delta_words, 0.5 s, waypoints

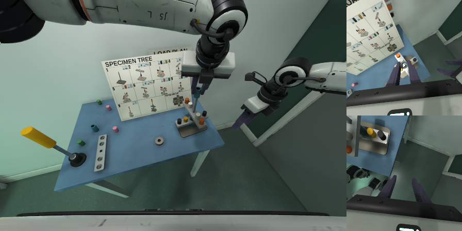R 302 416 303, -4 100 8, 90 0 44, 56. L 94 275 357, 5 91 42, 99 0 -11, 24. Base. Head 0 50. Camera 1308, 0 76 64, 100 0 0

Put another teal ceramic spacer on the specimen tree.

L down 52 close 9
